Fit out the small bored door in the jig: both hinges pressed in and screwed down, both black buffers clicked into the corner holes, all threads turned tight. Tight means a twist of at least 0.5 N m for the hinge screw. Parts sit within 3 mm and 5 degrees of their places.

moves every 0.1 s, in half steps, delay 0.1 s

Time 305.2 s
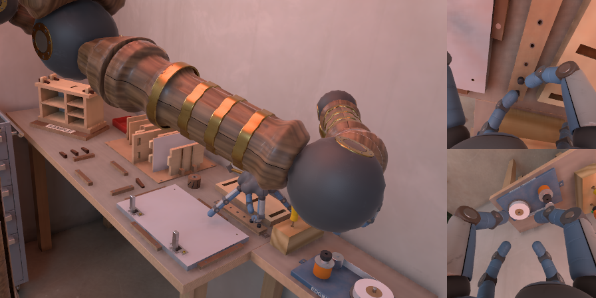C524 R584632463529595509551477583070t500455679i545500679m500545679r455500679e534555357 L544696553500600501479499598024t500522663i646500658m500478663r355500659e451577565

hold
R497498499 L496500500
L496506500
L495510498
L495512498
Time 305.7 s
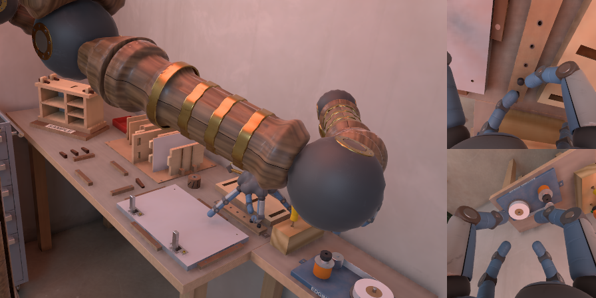C524 R584632464529595509551477583070t500455679i545500679m500545679r455500679e534555357 L544697553500600501479499598024t500522663i646500658m500478663r355500659e451577565

L495512498
L495510498
L496506500
hold
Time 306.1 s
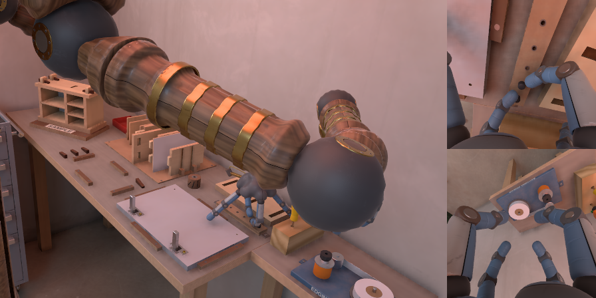C524 R584632464529595509551477583070t500455679i545500679m500545679r455500679e534555357 L544700553500600501479499598024t500522663i646500658m500478663r355500659e451579563

L497498499
hold
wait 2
Lt500495500m500505500
hold
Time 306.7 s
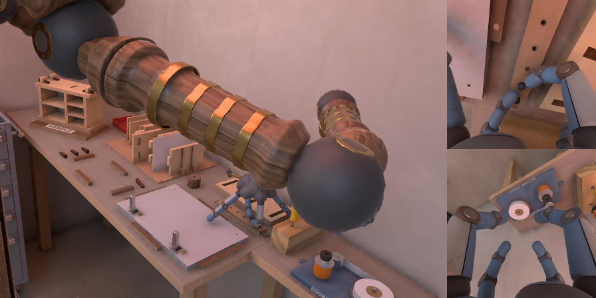C524 R584632464529595509551477583070t500455679i545500679m500545679r455500679e534555357 L544700553500600501479499598024t500522663i646500658m500478663r355500659e451580563

Lt500495500m500506500
Lt500495500m500506500
Lt500495500m500506500
Lt500495499m500506499
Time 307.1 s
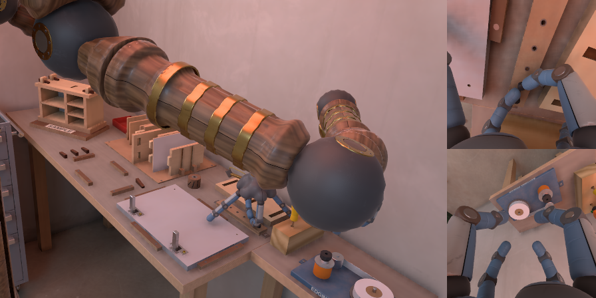C524 R584632464529595509551477583070t500455679i545500679m500545679r455500679e534555357 L544700553500600501479499598012t500515663i646500658m500484664r355500659e451580563

Lt500499499m500502498
Lt500498497i496500503m500504496r501500501
L496498500t500499498i493500506r503500503
L496492500t500497499i492500506m500504498r505500504
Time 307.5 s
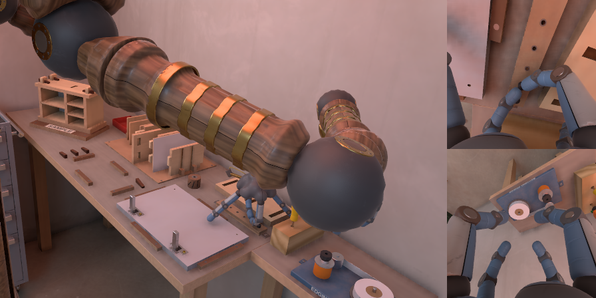C524 R584632463529595509551477583070t500455679i545500679m500545679r455500679e534555357 L544700553500600501479499598007t500513663i643500660m500487663r356500659e451580563

L496484500t500497499i493500506r505500504
L496480500i493500505r504500503
L492474502r505500503
L489468504
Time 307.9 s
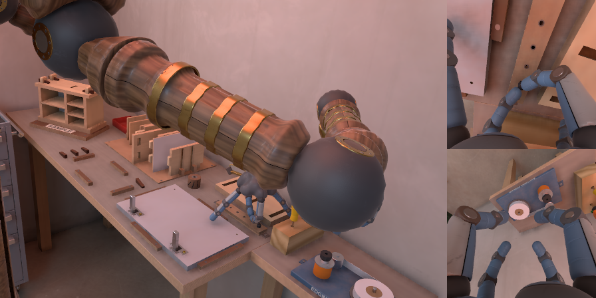C524 R584632464529595509551477583070t500455679i545500679m500545679r455500679e534555357 L543697553500600501479499598007t500513663i634500667m500487663r362500664e451578565

L474468514501502497500i498500501r505500503e481480540
L450472530502502492500e458472573
L429476541505500488500e437470592
L414482552506500485500e418476596
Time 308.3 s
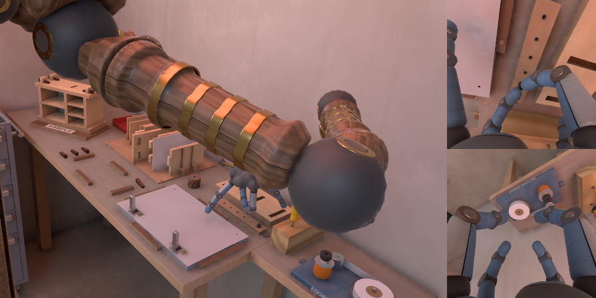C524 R584632463529595509551477583070t500455679i545500679m500545679r455500679e534555357 L536691557505600503480498598007t500513663i631500668m500487663r367500667e445572577

L406486554505500484500e409478591
L401490557504500486500e407480581
L398494559502500492500e411482567
L398496559501500497500
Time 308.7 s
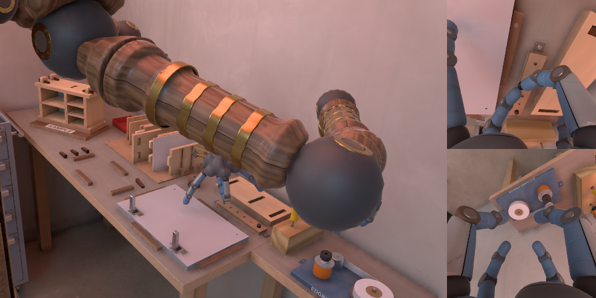C524 R584632464529595509551477583070t500455679i545500679m500545679r455500679e534555357 L516688570516598507479496598007t500513663i631500668m500487663r368500668e424566599

L400498560499500503500
L401504561496500509500e429486537
L402506563493500516500e445482528
L409508559492500518500e454486521
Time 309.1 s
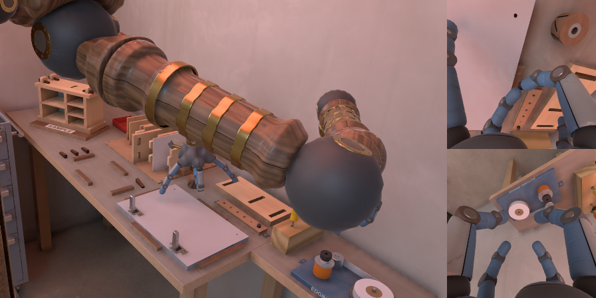C524 R584632463529595509551477583070t500455679i545500679m500545679r455500679e534555357 L494689583514599506479497598007t500513663i631500668m500487663r368500668e404562610

L421510551492500518500e464494513
L434514541494500515500e474502507
L448514531497500511500e480506504
L466512521497500506500e489508501
